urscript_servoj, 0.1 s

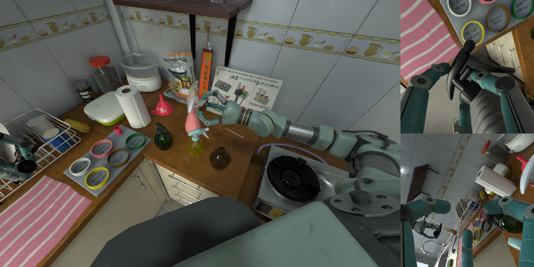R joints 34 65 -51 117 -121 -4 10, 541 -197 300, 71 71 0, -2 2 -100, 52, tips 0 -34 136, 30 17 135, -29 17 136. L joints 103 68 -95 106 -113 104 -39, 467 363 300, 11 -14 -98, 70 -69 18, 42, tips 0 14 149, 30 -21 154, -29 -23 153. Torso joints 500. Base. Head -20 49. Camera 99 -27 673, 62 -23 -75, -34 -94 0
servoj([0.5895, 1.1352, -0.8935, 2.0340, -2.1133, -0.0728, 0.1670]) # right
rq_move(161) # right
set_thumb([0.000, -0.034, 0.136]) # right
set_index([0.030, 0.017, 0.135]) # right
set_middle([-0.029, 0.017, 0.136]) # right
servoj([1.8044, 1.1864, -1.6506, 1.8526, -1.9738, 1.8092, -0.6756]) # left
rq_move(179) # left
set_thumb([0.000, 0.014, 0.149]) # left
set_index([0.030, -0.021, 0.154]) # left
set_middle([-0.029, -0.023, 0.153]) # left
set_torso([0.500])
set_base([0.000, 0.000, 0.0000])
set_head([-0.3497, 0.8502])

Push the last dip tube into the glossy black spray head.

servoj([0.5830, 1.1603, -0.8795, 2.0562, -2.0945, -0.0356, 0.1797]) # right
rq_move(166) # right
set_thumb([0.000, -0.031, 0.134]) # right
set_index([0.027, 0.016, 0.134]) # right
set_middle([-0.027, 0.016, 0.134]) # right
rq_move(206) # left
set_thumb([0.000, 0.001, 0.143]) # left
set_index([0.026, -0.015, 0.153]) # left
set_middle([-0.021, -0.012, 0.151]) # left
set_base([0.000, 0.000, 0.0001])
